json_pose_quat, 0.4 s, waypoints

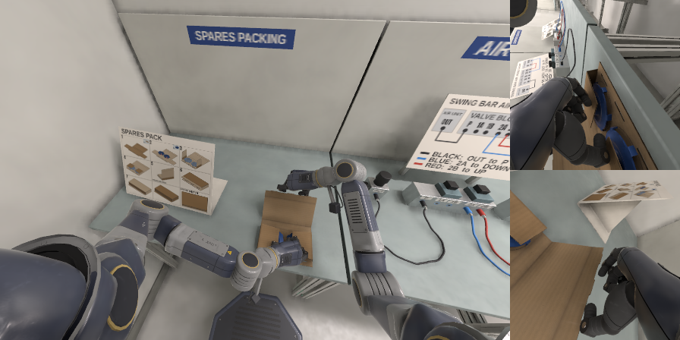R 505 -67 104, 26 9 -96, -1 100 9, 29, tips 16 17 107, 16 78 107, 6 44 74, -10 41 66, -21 39 60. L 333 -70 25, 71 -4 -71, 3 100 -2, 29, tips 16 -17 107, 16 -78 107, 6 -44 75, -10 -40 66, -22 -39 60. Base. Camera 110 13 657, 66 11 -74, 16 -99 0
{"right": {"position": [0.505, -0.067, 0.104], "rotation": [0.133, -0.001, 0.990, 0.047], "gripper": 0.029, "thumb": [0.016, 0.017, 0.107], "index": [0.016, 0.078, 0.107], "middle": [0.006, 0.044, 0.074], "ring": [-0.010, 0.041, 0.066], "little": [-0.021, 0.039, 0.060]}, "left": {"position": [0.333, -0.070, 0.025], "rotation": [0.382, 0.010, 0.924, -0.018], "gripper": 0.029, "thumb": [0.016, -0.017, 0.107], "index": [0.016, -0.078, 0.107], "middle": [0.006, -0.044, 0.075], "ring": [-0.010, -0.040, 0.066], "little": [-0.022, -0.039, 0.060]}, "base": [0.000, 0.000, 0.000]}

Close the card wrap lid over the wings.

{"right": {"position": [0.536, -0.067, 0.091], "rotation": [0.076, 0.005, 0.996, 0.050], "gripper": 0.030, "thumb": [0.020, 0.016, 0.107], "ring": [-0.010, 0.041, 0.065], "little": [-0.021, 0.038, 0.059]}, "left": {"position": [0.334, -0.069, 0.021], "rotation": [0.381, 0.011, 0.925, -0.011], "gripper": 0.030, "thumb": [0.016, -0.016, 0.107], "index": [0.016, -0.079, 0.109], "middle": [0.006, -0.043, 0.074], "little": [-0.021, -0.039, 0.059]}, "base": [0.000, 0.000, -0.001]}
